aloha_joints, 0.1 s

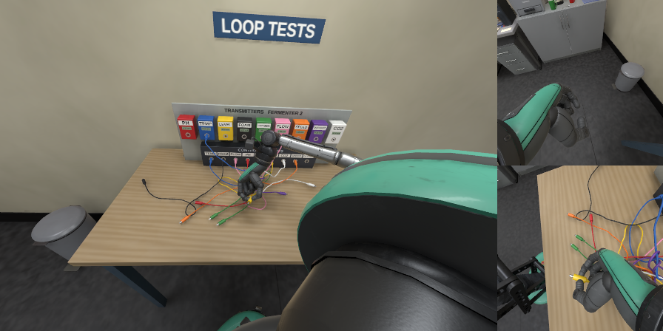R joints 0 71 -4 105 98 -83 11, 331 -319 106, -64 36 -67, 76 33 -56, 1, tips 17 35 106, 18 57 108, 7 45 62, -10 43 56, -22 42 51. L joints 75 98 -81 113 64 -52 91, 459 464 176, 26 -37 -89, -56 -81 18, 10, tips 17 -30 106, 18 -65 108, 6 -43 74, -10 -40 66, -22 -39 59. Torso joints 294. Base. Head -43 37. Camera 97 -59 559, 54 -54 -64, -68 -73 5
[1.303, 1.719, -1.415, 1.977, 1.118, -0.900, 1.596, 0.10, 0.017, -0.030, 0.106, 0.018, -0.065, 0.108, 0.006, -0.043, 0.074, -0.010, -0.040, 0.066, -0.022, -0.039, 0.059, -0.002, 1.234, -0.064, 1.831, 1.717, -1.454, 0.191, 0.01, 0.017, 0.035, 0.106, 0.018, 0.057, 0.108, 0.007, 0.045, 0.062, -0.010, 0.043, 0.056, -0.022, 0.042, 0.051, 0.294, 0.000, 0.000, 0.000, -0.746, 0.643]

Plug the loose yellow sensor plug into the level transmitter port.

[1.303, 1.719, -1.415, 1.977, 1.118, -0.900, 1.596, 0.10, 0.017, -0.030, 0.106, 0.018, -0.064, 0.108, 0.006, -0.044, 0.074, -0.010, -0.040, 0.066, -0.021, -0.040, 0.059, 0.048, 1.239, -0.102, 1.841, 1.671, -1.442, 0.379, 0.00, 0.018, 0.043, 0.102, 0.019, 0.049, 0.104, 0.007, 0.045, 0.062, -0.011, 0.044, 0.056, -0.021, 0.041, 0.050, 0.294, 0.000, 0.000, 0.000, -0.744, 0.643]
